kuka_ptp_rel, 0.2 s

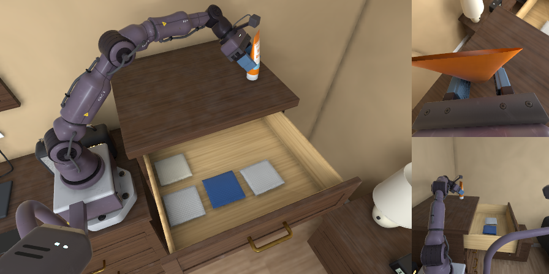R joints -12 42 9 55 -51 65 76, 599 55 1241, 53 -50 -68, -68 -73 0, 40. Camera 230 -542 1668, 21 63 -75, 93 -36 -4

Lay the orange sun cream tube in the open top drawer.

PTP_REL {A1 0.43, A2 -1.08, A3 0.22, A4 -0.43, A5 0.58, A6 0.84, A7 -1.42}
GRIP(37.1)
